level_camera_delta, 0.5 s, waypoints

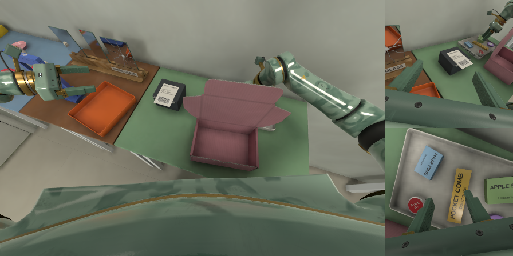R 224 492 386, -15 95 26, 95 6 32, 55. L -349 350 351, 82 35 46, 49 0 -87, 90. Base. Camera 575, 0 90 43, 100 0 0

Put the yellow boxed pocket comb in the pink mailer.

R518501501498547493500 L500500500 B500500500
